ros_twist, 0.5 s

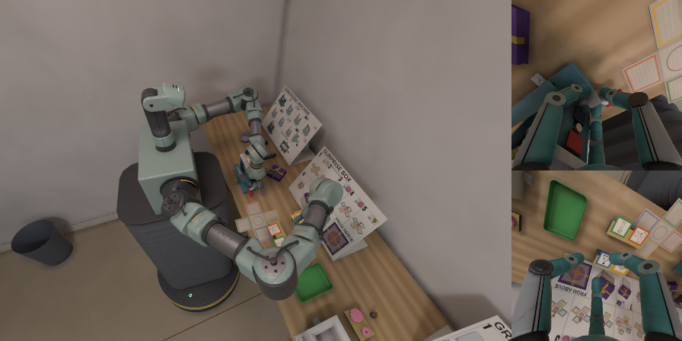R 463 -340 220, 0 0 -100, 0 100 0, 44, tips 0 -30 146, 26 15 147, -26 15 147. L 375 26 63, 1 -2 -100, 3 -100 2, 16, tips 0 13 145, 16 -9 148, -14 -9 147. Base. Camera 123 -667 1008, 22 63 -75, 96 -29 4

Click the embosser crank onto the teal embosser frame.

right_twist: {linear: {x: 0.000, y: -0.001, z: 0.000}, angular: {x: 0.00, y: 0.00, z: 0.00}}
right_gripper: {position: 0.044}
right_thumb: {thumb_x: 0.000, thumb_y: 0.000, thumb_z: 0.000}
right_index: {index_x: 0.000, index_y: 0.000, index_z: 0.000}
right_middle: {middle_x: 0.000, middle_y: 0.000, middle_z: 0.000}
left_twist: {linear: {x: -0.002, y: 0.017, z: 0.000}, angular: {x: 0.07, y: 0.01, z: -0.01}}
left_gripper: {position: 0.005}
left_thumb: {thumb_x: 0.000, thumb_y: -0.005, thumb_z: 0.004}
left_index: {index_x: -0.003, index_y: 0.001, index_z: -0.007}
left_middle: {middle_x: -0.016, middle_y: -0.002, middle_z: 0.003}
cmd_vel: {linear: {x: 0.000, y: 0.000}, angular: {z: 0.000}}
